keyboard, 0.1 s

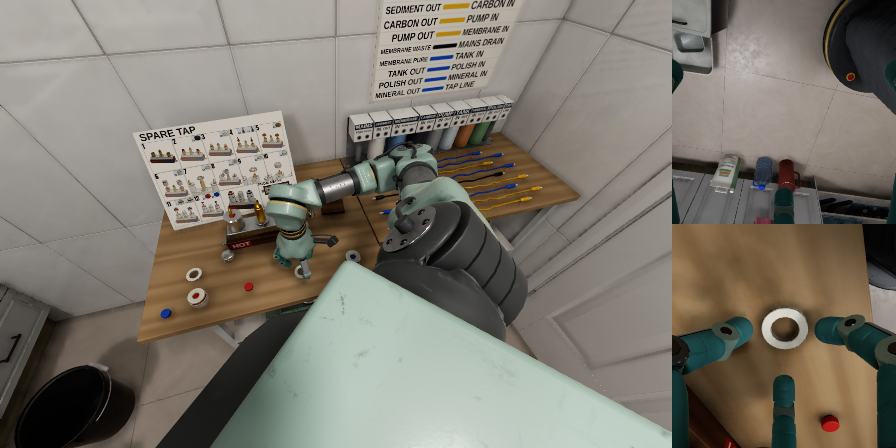R -95 604 355, 1 100 0, -56 1 -83, 51, tips 0 -34 147, 29 17 147, -29 17 147. L -477 314 -228, 0 100 0, 54 0 84, 142, tips 0 82 147, 71 -41 147, -71 -41 147. Base. Head -57 50. Camera 651, 0 77 64, 100 0 0

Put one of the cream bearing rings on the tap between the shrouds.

R> d1 f7 x1
